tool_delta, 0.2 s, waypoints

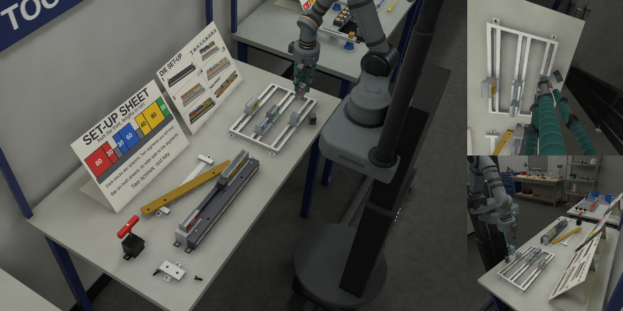R 280 1278 1570, 1 100 0, 91 -1 40, 35. Base. Camera 2295, 0 73 68, 100 0 0

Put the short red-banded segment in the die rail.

R490439498501501482489 B500500500
